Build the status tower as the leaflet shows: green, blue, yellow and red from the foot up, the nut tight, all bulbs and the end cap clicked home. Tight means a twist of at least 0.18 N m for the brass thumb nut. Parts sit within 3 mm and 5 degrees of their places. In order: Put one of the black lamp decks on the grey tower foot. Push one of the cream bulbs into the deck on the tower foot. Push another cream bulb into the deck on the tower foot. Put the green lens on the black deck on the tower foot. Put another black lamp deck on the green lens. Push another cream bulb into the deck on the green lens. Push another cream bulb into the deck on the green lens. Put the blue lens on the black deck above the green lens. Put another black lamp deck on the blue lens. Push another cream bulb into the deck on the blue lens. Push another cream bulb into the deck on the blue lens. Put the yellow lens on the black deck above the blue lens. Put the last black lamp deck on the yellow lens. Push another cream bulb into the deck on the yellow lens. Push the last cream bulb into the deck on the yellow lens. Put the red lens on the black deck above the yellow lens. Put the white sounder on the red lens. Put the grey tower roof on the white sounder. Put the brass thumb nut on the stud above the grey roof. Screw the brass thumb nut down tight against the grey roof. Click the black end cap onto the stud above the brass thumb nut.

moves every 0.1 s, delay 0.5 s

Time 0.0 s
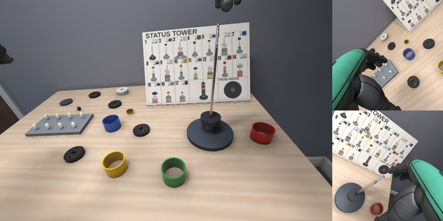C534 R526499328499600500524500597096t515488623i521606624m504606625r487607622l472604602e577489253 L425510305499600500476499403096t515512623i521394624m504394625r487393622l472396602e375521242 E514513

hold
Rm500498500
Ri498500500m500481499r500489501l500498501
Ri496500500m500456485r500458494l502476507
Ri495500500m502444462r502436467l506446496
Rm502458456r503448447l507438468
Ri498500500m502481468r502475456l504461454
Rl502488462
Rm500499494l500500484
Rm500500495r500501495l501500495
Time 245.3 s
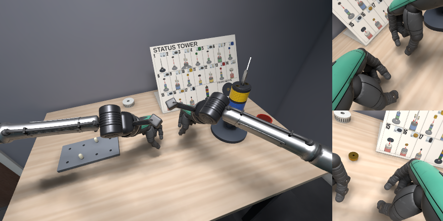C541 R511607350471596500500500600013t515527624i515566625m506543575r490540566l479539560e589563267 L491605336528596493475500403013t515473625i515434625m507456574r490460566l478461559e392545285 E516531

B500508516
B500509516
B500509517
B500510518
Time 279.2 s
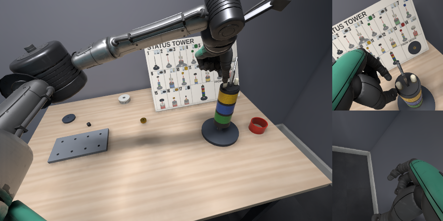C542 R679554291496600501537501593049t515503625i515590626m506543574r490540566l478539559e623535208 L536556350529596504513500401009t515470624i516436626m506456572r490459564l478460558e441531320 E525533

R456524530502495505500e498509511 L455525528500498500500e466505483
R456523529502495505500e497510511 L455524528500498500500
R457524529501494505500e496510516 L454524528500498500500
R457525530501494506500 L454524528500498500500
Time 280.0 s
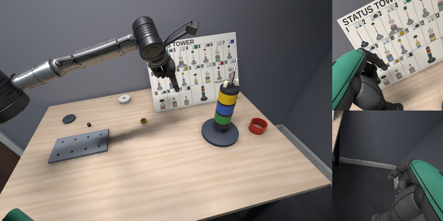C542 R644574315482598502522502597049t515503625i515590626m506543574r490540566l478539559e622544213 L501570369529596505517500401048t515497624i515410626m506456574r490460566l478461559e412537310 E525533

R457524530501495505500 L455524528
R456524530502494505500e485512527 L455524528500498500500
R457524530502495505500e483511528 L455523528501498500500
R458523529501495505500e481511528 L454523527501497500500
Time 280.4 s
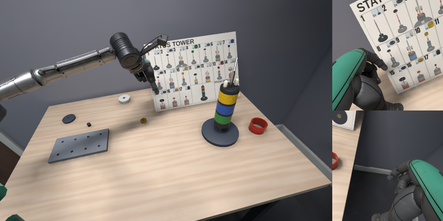C542 R626584327474597502515502599049t515503625i515590626m506543574r490540566l478539559e619549221 L483580380529596506520500402048t515497624i515410626m506456574r490460566l478461559e403539304 E525533

R459523528501495505500e478511529 L454523527501497500500e501502500
R465519524501496504500 L456524526
R475513517501497503500 L458521526501498500500
R486508510 L464519521
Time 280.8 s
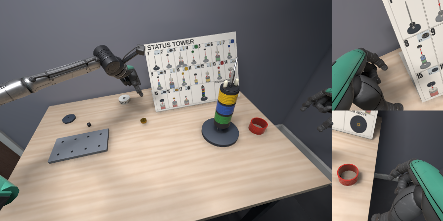C542 R609593339467594501507502600049t515503625i515590626m506543574r490540566l478539559e614554232 L465589391530595506522499403048t515497624i515410626m506456574r490460566l478461559e399540300 E525533

L474513516501498500500
L486508509
R500500499 L494503504
hold
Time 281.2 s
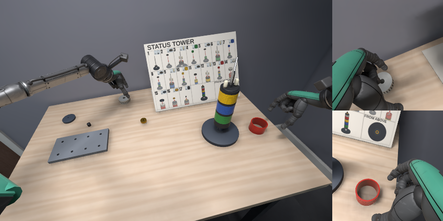C542 R592602350461592499500501600049t515503625i515590626m506543574r490540566l478539559e606558243 L447599403530595507525500403048t515497624i515410626m506456574r490460566l478461559e399541300 E525533

hold
hold
hold
R498504500
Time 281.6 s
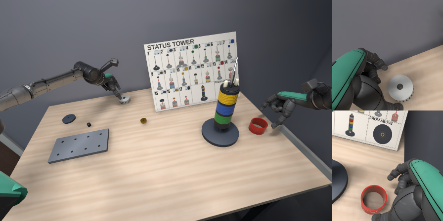C542 R589604353460591499498500600049t515503625i515590626m506543574r490540566l478539559e603559246 L436605409530595508527500404048t515497624i515410626m506456574r490460566l478461559e402544302 E525533

R496509500
R492517499
R490521500t500501500i500499500
R491520500t500504500i500497500
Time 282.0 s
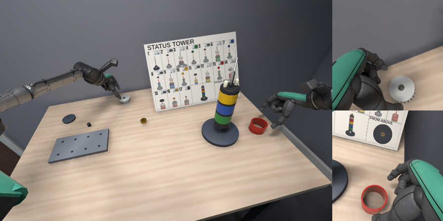C542 R589604353460591499499500600049t515503625i515590626m506543574r490540566l478539559e603559246 L436605410530595509527500404048t515497624i515410626m506456574r490460566l478461559e402544302 E525533

R494514500
R497507499i500497500
Rt500503500i500497500
Rt500503500i500497500
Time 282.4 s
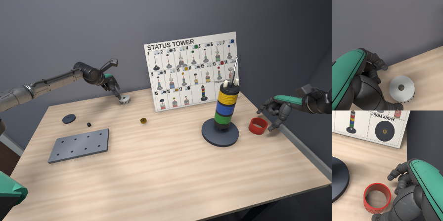C542 R587609353460591499499501600049t515503625i515590626m506543574r490540566l478539559e602561246 L436605410530595509527500404048t515497624i515410626m506456574r490460566l478461559e402544302 E525533

R500499500t500503500i500496500
Rt500503500i500496500
Rt500503500i500496500
Rt500503500i500496500
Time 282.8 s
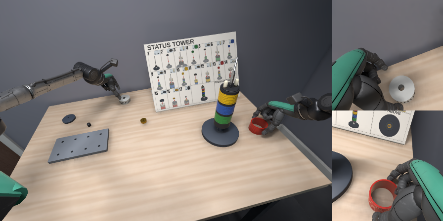C542 R584614353460591499499500600044t515506625i515587626m506543574r490540566l478539559e601564246 L436605410530595509527500404048t515497624i515410626m506456574r490460566l478461559e402544302 E525533

Rt500503500i500496500
Rt500501500i500498500
Rt500506499i500494499m500500498r500500498l501500499
Rm500500497r500500497l501500497
R500497500t500508499i500493499m500500497
R500491500t500508500i500492500m500500497r500500497
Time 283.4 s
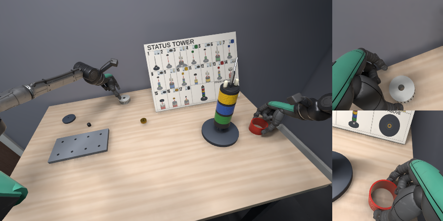C542 R584614353460591499499500600037t515511625i515581626m506543574r490540566l478539559e601564246 L436605410530595509527500404048t515497624i515410626m506456574r490460566l478461559e402544302 E525533

R499481500m500500497r500500497l500500498
R498470499m500500497l500500498
R495460499i501492499m500500497r499500497l500500498
R490452499e510482499
R485448499m500500497r500501498l500501498e509479501
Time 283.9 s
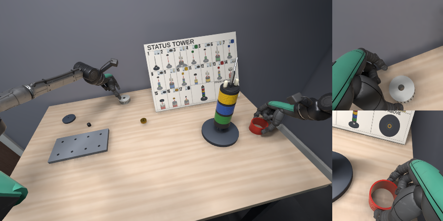C542 R584614353460591499499500600035t515511624i515580625m506544571r491540563l479539557e601564246 L436605410530595509527500404048t515497624i515410626m506456574r490460566l478461559e402544302 E525533

R482446498e507479502
R480445498e504479504
R480445498m500501499r499501499l500501499
R480444498
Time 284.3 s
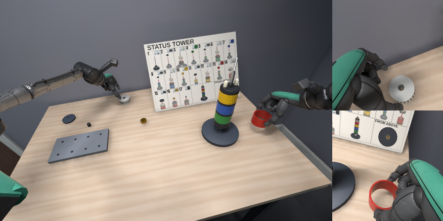C542 R583601353460591499499500600035t515511625i515580626m506544568r490540560l479539554e603560245 L436605410530595509527500404048t515497624i515410626m506456574r490460566l478461559e402544302 E525533

R480444499
R480444499
R480445498
R481446498e493473511
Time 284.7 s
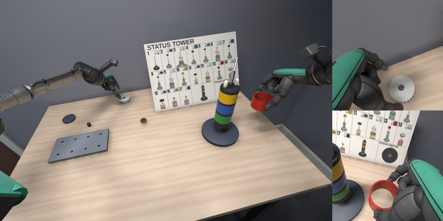C542 R576580352460592499499500600035t515511625i515580625m506544565r491541558l479540553e606552246 L436605410530595509527500404048t515497624i515410626m506456574r490460566l478461559e402544302 E525533

R481448498e492471511
R484456499
R488468499
R493481499
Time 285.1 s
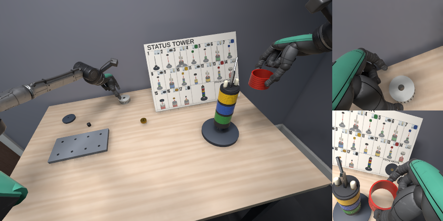C542 R568557352460591499499500600036t515511625i515580625m506545565r490542558l478541552e605543250 L436605410530595509527500404048t515497624i515410626m506456574r490460566l478461559e402544302 E525533

R497491499
hold
hold
hold
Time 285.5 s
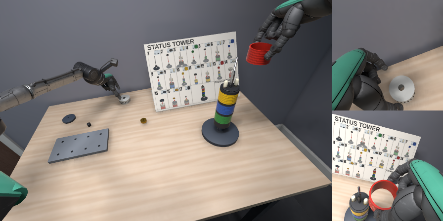C542 R561538352460591499499500600036t515511625i515580625m506545565r490542557l478541552e602533254 L436605410530595509527500404048t515497624i515410626m506456574r490460566l478461559e402544302 E525533

R495500500 L502504500
R488500500 L504510500
R479502501 L507519500
R474506501 L507524501t500496500i501501500
R475517501 L507522501t500494500i501504500
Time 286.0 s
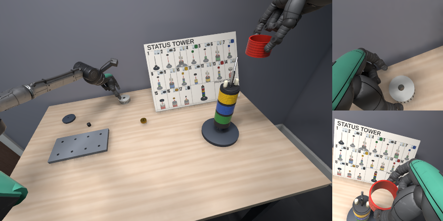C542 R559535351459591499499500600036t515511625i515580625m506545565r490542557l478541552e601530255 L436605410530595509527500404048t515497624i515410626m506456574r490460566l478461559e402544302 E525533

R482528500 L505515501i500504500
R491538499 L503507500t500495500i500504500
R497541499e507520492 L501502500t500496500i500504500
R500539499 Lt500496500i500504500
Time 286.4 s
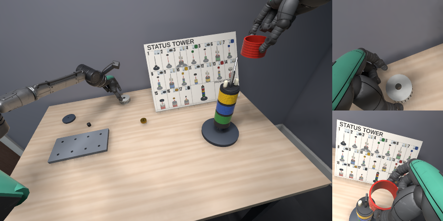C542 R555535352459591499499500600036t515511625i515580625m506545565r490542557l478541552e599531256 L437609410530595509527500404048t515497624i515410626m506456574r490460566l478461559e403545303 E525533

R500532499 Lt500496500i500504500
R500521500 Li500505500
R500513500 Lt500501500i500501500
R500507501 Lt500496500i500505500m500500499r500500499l501500499
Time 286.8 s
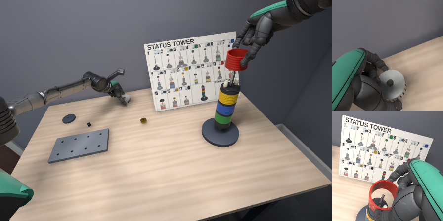C542 R548545352460591499499500600036t515511625i515580625m506545565r490542557l478541552e599536257 L439616410530595508527500404040t515491624i515414626m506456574r490460566l478461559e406548304 E525533

R500505501 Lt500493500i500506500m500500497r500500497l501500497
R501502500 Lt500492499i500507499
R502501499 Lt501492499i501507499m500500497r500500497
R501501497 Lt500492499m500500497r500500497l501500497
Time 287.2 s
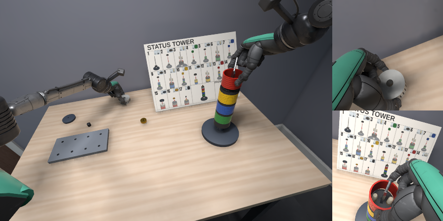C542 R547558352460591499499500600036t515511625i515580625m506545565r490542557l478541552e601542254 L439616410530595509527500404035t515488624i515418626m506456574r490460566l478461559e406548304 E525533

R499501497 Lm500500497
R498501499 Lm500500497r500500497
R497501501 Lm500500497l500499498
R498501502t498508499r500501500
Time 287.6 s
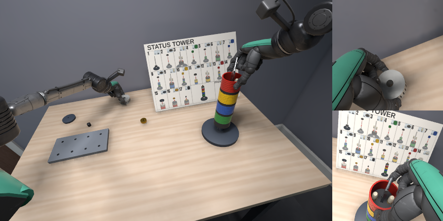C542 R548561352460591499499500600036t515511625i515580625m506545565r490542557l478541552e601543254 L439616410530595509527500404034t515487624i515419626m506456572r490460564l479461557e406548304 E525533

R500501502t499506500i501494500 Lm500499497r500499498
R502501500t500502500i500498500r500501500
Rt501500500i500501500r500499500 Lr500499499l500499499
R501501499t501499500i500502500r500499500
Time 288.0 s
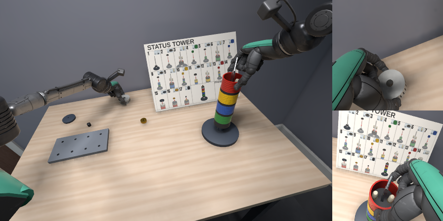C542 R548561352459591499499500600036t515512625i515580625m506545565r490542557l478541552e601544254 L439616410530595509527500404034t515487624i515419625m506456568r490460561l479461554e406548304 E525533

Rt500498500i500502500 Lr499498499
Rt500497500i500502500
Rt500495500i500506500m500500502r500500501l500500501
Rt500494500i500508500m500499505r500500502
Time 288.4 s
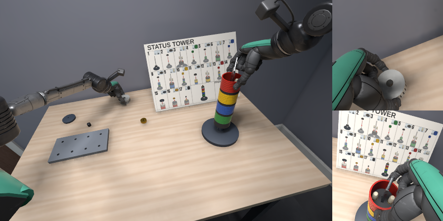C542 R547561352460591499499500600036t515511625i515580625m506545565r490542558l478541552e601544254 L439616410530595509527500404034t515487624i515419625m506455565r490460558l479460553e406548304 E525533

Rm500499507r500499506l501497503
Rm500500506l501498505
Rm500500504r500499504 L500496500
R500498500t499500500m500500503r500500502l500500503 L500491500
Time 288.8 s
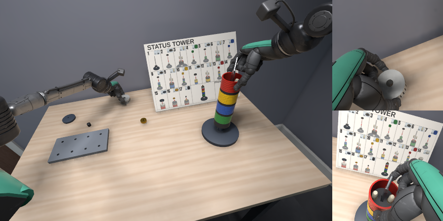C542 R548562352460591499499501600040t516509625i515582625m506545565r490541558l478541552e601544254 L439616410530595509527500404034t515487624i515419625m506455564r490458557l479459552e406548304 E525533

R503497500r500500502l500500502 L502482499
R508496499r500500502 L505473496
R517496499l500500501 L513467491e490485495
R525496499501501500500 L523466485
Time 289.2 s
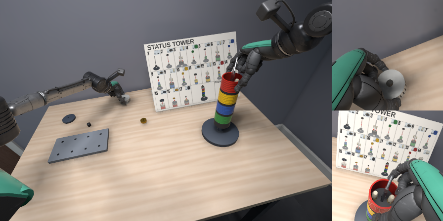C542 R548561352460591499499500600048t516503625i515590625m506544571r490540562l479539555e601544254 L439616410530595509527500404034t515487624i515419625m506455564r490458557l479459552e406548304 E525533

R529502497500503500500t500504500i500495500 L533467479
R527514494500506500500 L538468475
R521529491500510500500i500495500e515510480 L541469473
R515540489500513499500t500503500i500495500 L543469472
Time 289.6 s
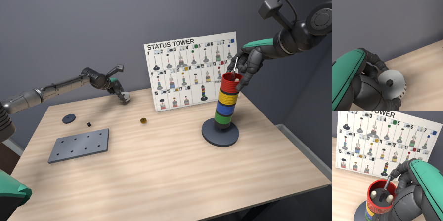C542 R549561352460591499499501600049t515503625i515590625m506544574r490540565l478539559e601543254 L440610410530595509527500404034t515487624i515419625m506455564r490458557l479459552e404546303 E525533

R512546487500514499500t500503500i500495500 L543469472
R511548486500515499500t500503500i500495500 L543469472
R511549486500515499500t500503500i500495500 L543469472
R511549486500515499500t500503500i500495500 L544470472
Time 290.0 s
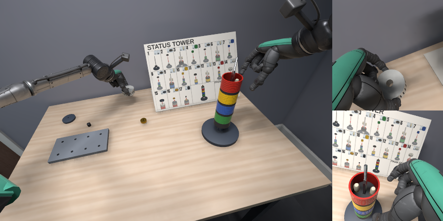C542 R559562351460591501503500600044t515506625i515587625m506544574r490540566l478539559e605545250 L451597402529595509528501404034t515487624i515419625m506455564r490458557l479459552e400541301 E525533

R510548487499514499500t500503500i500495500 L544469472e515493513
R510545487499514499500t500504500i500495500 L543469472e517492514
R508538489500512499500t500504500i500495500 L543469472e519492515
R506528492500509499500t500504500i500495500 L543469472e522493516
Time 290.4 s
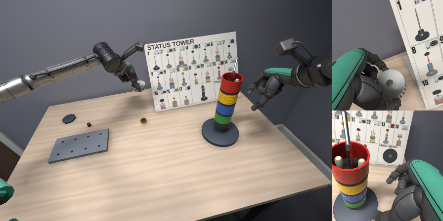C542 R565580346462592508522500598038t515509625i515581625m506544574r490540566l478539559e610551241 L468584391529595510528501404034t515487624i515419625m506455564r490458557l479459552e400539301 E525533

R503516496500505500500t500505500i500495500 L543469472
R502507498t500505500i500495500 L542468472
Rt500505500i500495500 L542470472
Rt500505500i500495500 L543469472t501493500
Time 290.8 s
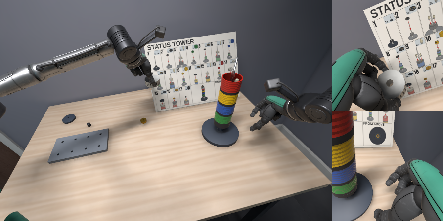C542 R569599341465593515541500591032t515513625i515575625m506544574r490540566l478539559e611559234 L485572380529595509528501404034t515487624i515419625m506455564r490458557l479459552e405537306 E525533

R500499500t500505500i500495500 L543470472e537485514
Rt500505500i500495500 L542469472499500499500e540483512
Rt500505500i500494500 L541469473e540481509
Rt500506500i500494500 L539471474
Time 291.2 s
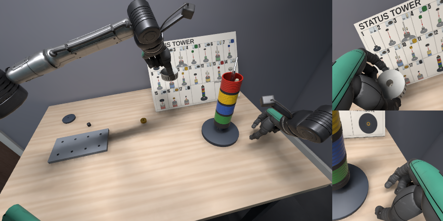C542 R571607339467593518549500587023t515518625i515569626m506543574r490540566l478539559e611562231 L501560369529595509528501404034t515487624i515419625m506455564r490458557l479459552e415534312 E525533

Rt500506500i500494500 L533475478
Rt500506500i501494500 L524482483
Rt500506500i501494500 L514489490
Rt500506500i501494500 L506495496
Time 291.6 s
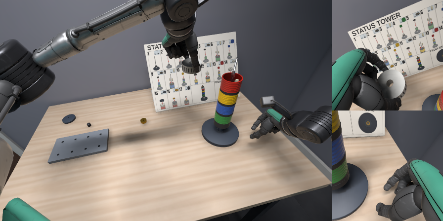C542 R571607339467593518549500587015t515524625i516564626m506543574r490540566l478539559e611562231 L518548357529595509528500404034t516487625i515419625m506455564r490458557l479459552e430528318 E525533

Rt500506499
Rt500506499
Rt500505500
hold
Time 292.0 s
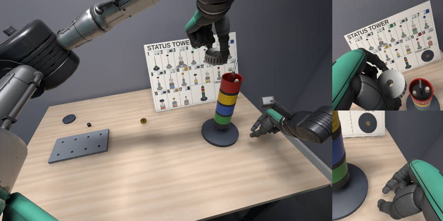C542 R571607339467593518549500587005t515531625i516557626m506544574r490540566l478539559e611562231 L531538349530595508528500404034t516487625i515419625m506455564r490458557l479459552e444523320 E525533

Rt500505500 L504500500
Rt500504498i500497499 L509500502
Rt500504498m500500498r500500499l501500499 L517500504
Rr500500498l501501499 L522500505501500500500
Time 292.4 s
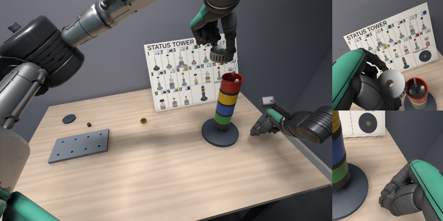C542 R571607339467593518549500587000t515537624i517550625m506544574r490540566l478539559e611562231 L533537347530595508527500404034t516487625i515419625m506455564r490458557l479459552e446522320 E525533

Rt501505499i501496499m500500497r500500497l501501498 L523503505
Rm500500497r500500497l500501498 L520508504
Rm500500497l500500498 L512516503e508503500
Rr500501498l500500498 L506523501
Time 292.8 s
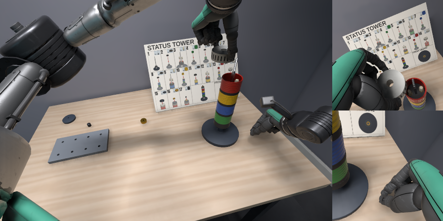C542 R571607339467593518549500587000t515539625i517551625m506544574r490540566l478539559e611562231 L535537348530595508527499404034t516487625i515419625m506455564r490458557l479459552e447522320 E525533

Rt500505498m500500498 L501525500
L500524499
L500520500
Rr500500499 L500516500
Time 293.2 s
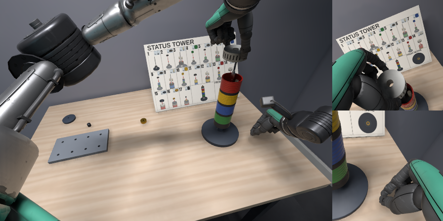C542 R571607339467593518549500587000t515539625i517550625m506544571r490540563l479540557e611562231 L543539350530595508527500404034t516487625i515419625m506455564r490458557l479459552e455522320 E525533

Rt500504499i500497499 L499512500
L499508499t500494500i500505500
Lt500498500i500502500
L500502500t500501500i500499500
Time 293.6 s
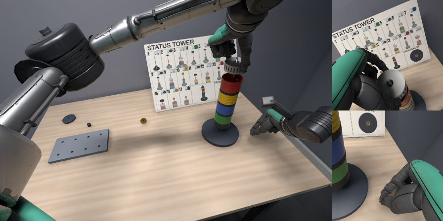C542 R571607339467593518549500587000t515539624i517550625m506544568r490541561l479540555e611562231 L545548350530595509527500404034t516487625i515419625m506455564r490458557l479459552e455526320 E525533

Lt500502500i500499500
L500502500t500502500i500498500
Lt500503500i500498500
Ri501497499 Lt500506500i500495500m500500502r500501501l500500501
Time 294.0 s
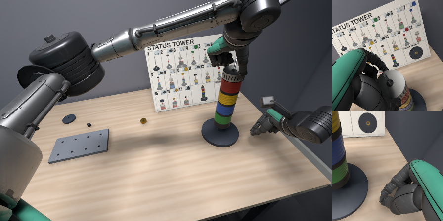C542 R571607339467593518549500587000t515539624i517550625m506544568r490541561l479540555e611562231 L545554350530595509527500404034t516487625i515419625m506455564r490458557l479459552e454529321 E525533

L500500500t500508500i500493500m500501505r500500502
Lm500500506r501503504l500502505
Lm500500506r500501506
Lm500501505l500500503
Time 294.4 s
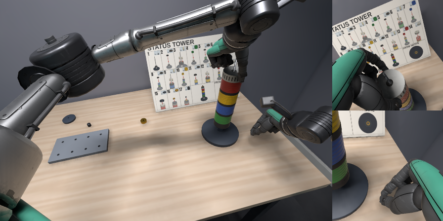C542 R571607339467593518549500587000t515539624i517551625m506544568r490541561l479540555e611562231 L545554350530595509527500404037t515489625i515417625m506455564r490458557l479459552e454529321 E525533

Lr500499503l500500503
L497498498r500500502
L491496497m500500501r500500502
L480495495l501500501
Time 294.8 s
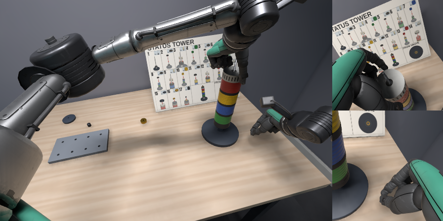C542 R571607339467593518549500587000t515539624i517551625m506544568r490541561l479540555e611562231 L545555350530595509527500404047t515496625i515411625m506456569r490459559l478460554e454529321 E525533

L468495494500501501500e470498500
L458498496499502501500e459499498
L452503501499503502500
Rt500503499 L448510506499504503500
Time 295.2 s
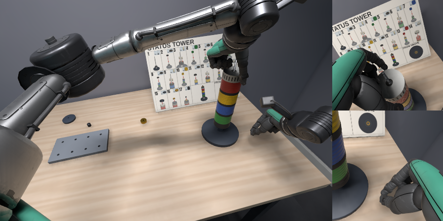C542 R571607339467593518549500587000t515539624i517551626m506544568r490541561l479540555e611562231 L544555350530595509527500404048t515497625i515410625m506457573r490459565l478461558e454529321 E525533

L446516510500505503500
L445519512500505503500
L445520512499505504500e448506477
L445519512499505504500e451503473
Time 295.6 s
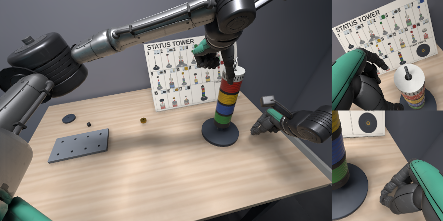C542 R571607339467593518549500587000t515539624i517551626m506544568r490541561l479540555e611562231 L533553348529595509526501404049t515497625i515410625m506457574r490460566l479461559e442528320 E525533

L446518512500505503500e452502469
L445519512500505503500
L445520512500505503500
L445519512500505504500
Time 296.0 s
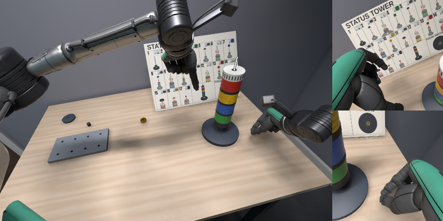C542 R571607339467593518549500587000t515539624i517551625m506544568r490541561l479540555e611562231 L512558352527596507520501402049t515497625i515410625m506457574r490460566l479461559e421532315 E525533

L445519512500505504500
L445519512500505503500
L445519512500505503500
L445519512500505503500
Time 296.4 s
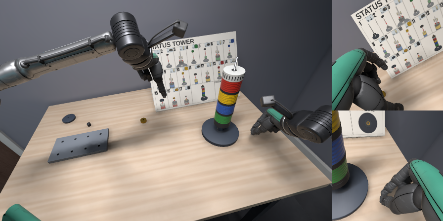C542 R571607339467593518549500587000t515539624i517551625m506544568r490541561l479540555e611562231 L490566357522597505513502401049t515497625i515410625m506457574r490460566l479461559e402534303 E525533

L445519512500505503500
L445519512500505503500
L445519512500505504500
L445519512500505504500
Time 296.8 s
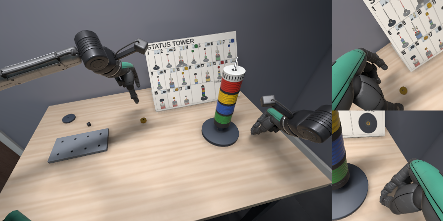C542 R571607339467593518549500587000t515539624i517551625m506544568r490541561l479540555e611562231 L468574361518598503506502400049t515497625i515410625m506457574r490460566l479461559e389533288 E525533

L445519511500505504500
L445519511501505503500e496501490
L445519511501505503500
L445518512501505503500
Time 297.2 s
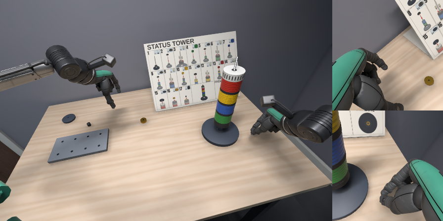C542 R571607339467593518549500587000t515539624i517551625m506544568r490541561l479540555e611562231 L446582366514599502498502400049t515497625i515410625m506457574r490460566l479461559e382531277 E525533

L445520511500505504500
L446519512500505504500
L446519512500505504500
Rt500503498 L446519512500505504500
